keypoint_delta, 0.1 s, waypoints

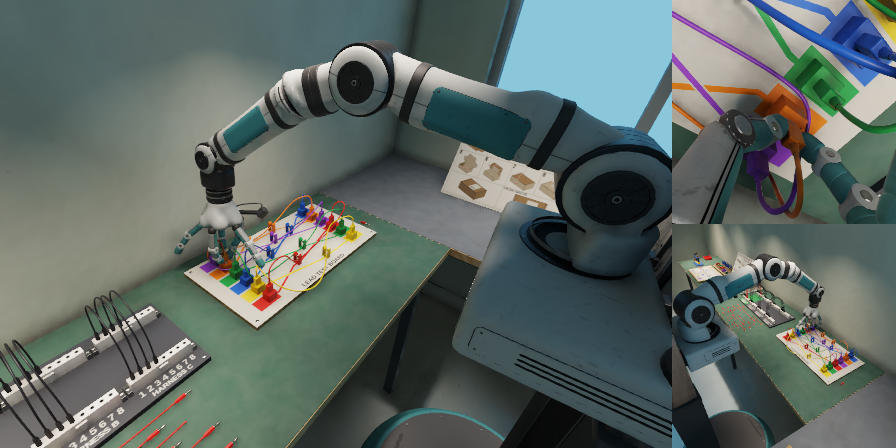R -244 551 693, 2 99 -13, -76 -7 -65, 78, tips 0 -8 146, 112 -37 129, 6 17 149, -67 92 131, -54 -17 147. Base. Camera 1367, 4 54 84, 100 -7 0

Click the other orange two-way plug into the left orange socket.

R501507500491499489512501508t500509496i499502501m495484492r498502497l500500500 B500500500
